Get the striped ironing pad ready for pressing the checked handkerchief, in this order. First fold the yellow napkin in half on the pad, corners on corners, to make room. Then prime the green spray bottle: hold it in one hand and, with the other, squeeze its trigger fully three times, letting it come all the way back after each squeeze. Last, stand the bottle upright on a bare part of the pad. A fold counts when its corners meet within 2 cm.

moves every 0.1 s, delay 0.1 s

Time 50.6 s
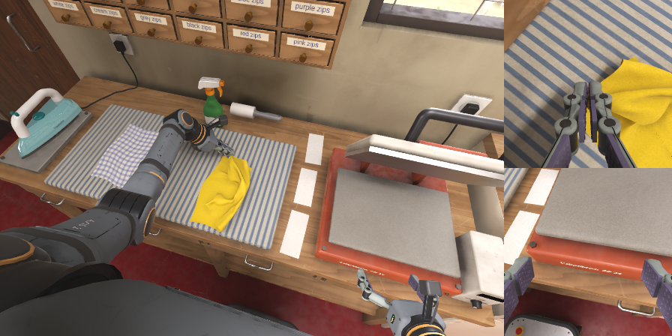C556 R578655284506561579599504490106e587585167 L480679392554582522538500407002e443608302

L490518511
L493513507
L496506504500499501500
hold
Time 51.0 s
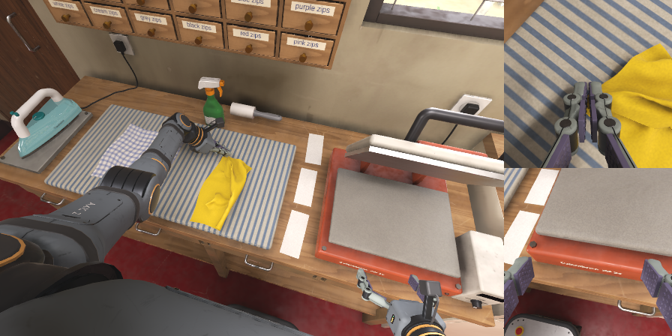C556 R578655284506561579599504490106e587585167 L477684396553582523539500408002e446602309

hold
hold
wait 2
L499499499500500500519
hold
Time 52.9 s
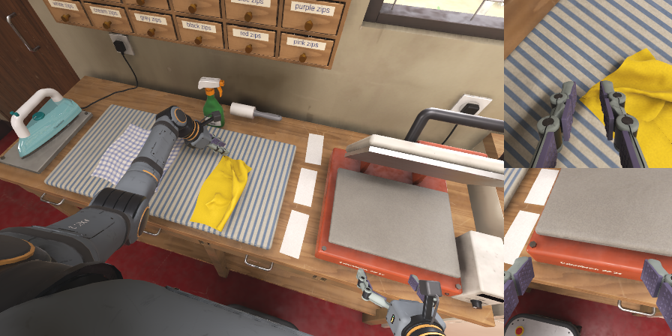C556 R578655284506561579599504490106e587585167 L474672390551582524541501409028e435612294

L474489430500497499500
L473491425499497499504
L473493425499497498500
L474495427499497498500
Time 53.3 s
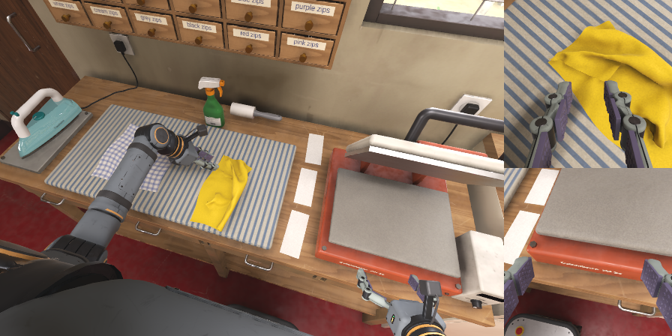C556 R578655284506561579599504490106e587585167 L465668369550582527545502411037e415614272

L477498433
L481501440499499499500
L487503454
L492503469
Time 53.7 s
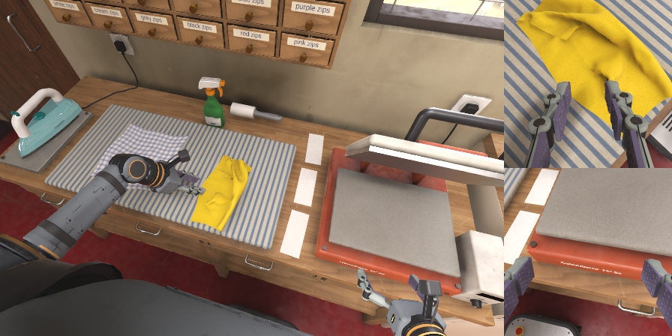C556 R578655284506561579599504490106e588585168 L458668347550582529548501412037e395600259

L496502483
hold
hold
hold
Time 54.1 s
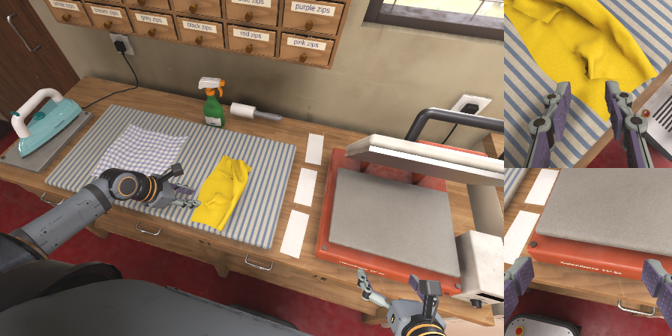C556 R578655284506561579599504490106e587585167 L456668342550582528548501412037e392596257

hold
L502504501
L505509503
L510518506
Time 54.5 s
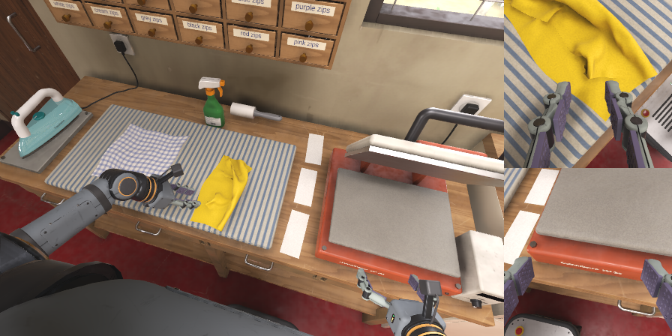C556 R578655284506561579599504490106e588585167 L457670342551582528548500412037e394598257

L513524507500501500500
L515526508
L515525508
L514522507499500500500
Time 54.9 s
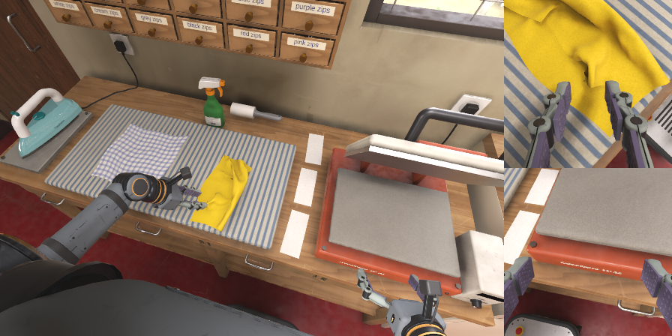C556 R578655284506561579599504490106e587585167 L461678345551582527547500412037e406610256

L512518505
L509514504
L506510502
L504505501
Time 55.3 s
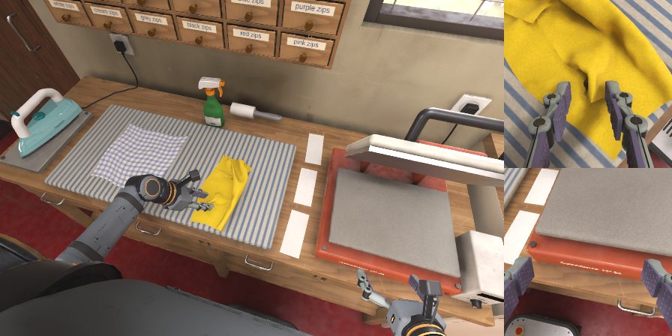C556 R578655284506561579599504490106e587585167 L464684346551582526547499412037e413615257

hold
hold
hold
L500499500501500500463
hold
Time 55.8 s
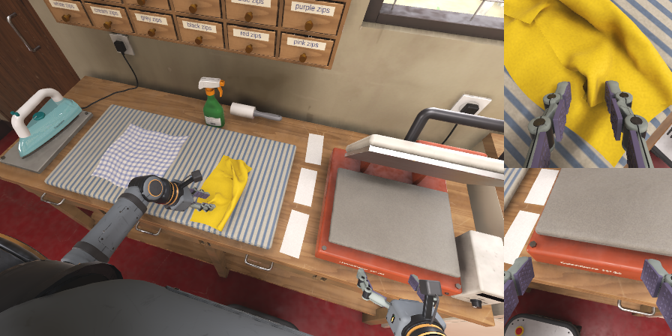C556 R578655284506561579599504490106e587585167 L465684347551582527547499412037e414615257

hold
hold
hold
hold
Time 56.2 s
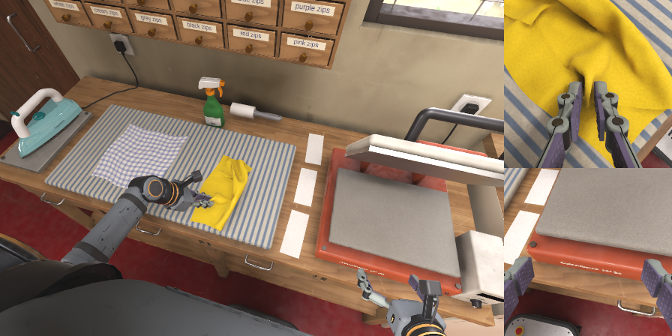C556 R578655284506561579599504490106e587585167 L465684347551582527547500412002e414615256

hold
hold
L499498499
L498494498500499500500
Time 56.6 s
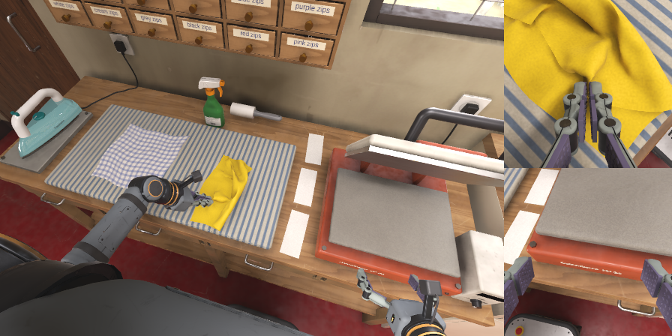C556 R578655284506561579599504490106e587585167 L465684347551582527547500412002e414615256

L497489495500498500500
L494484490500495500500
L491481485500492500500
L487484479500488500500
